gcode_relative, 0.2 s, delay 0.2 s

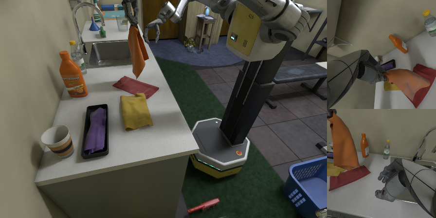R 573 -294 1101, 12 48 -87, 98 -18 4, 32, tips 15 27 134, 25 74 136, 6 75 135, -11 75 131. L 709 -83 1275, -6 29 -96, -92 -38 -5, 0, tips 17 -44 136, 25 -57 137, 6 -53 135, -11 -51 131. Base. Camera 826 815 1505, -23 -72 -66, -96 28 3

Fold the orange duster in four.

T1 G91 G1 X1.7 Y20.5 Z-0.4 A2.8 B-1.8 C-6.1 S31.9
T2 G91 G1 X2.2 Y3.2 Z-0.8 A-0.6 B-0.4 C1.6 S0.0
